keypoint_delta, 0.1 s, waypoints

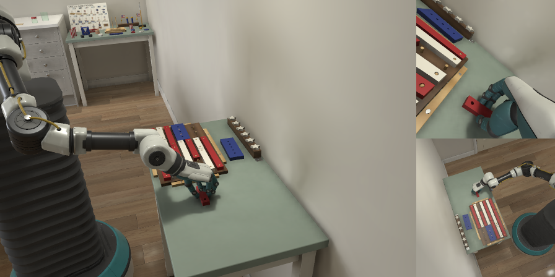R -44 646 813, 11 99 4, 95 -11 29, 17, tips 15 31 124, 24 63 125, 6 63 125, -10 40 61, -21 39 55. Base. Camera 663, -2 49 87, 100 4 0

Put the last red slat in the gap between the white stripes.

R501500501511498502484501494t502519494i499491497m500491496r500500497l500500499 B500500500
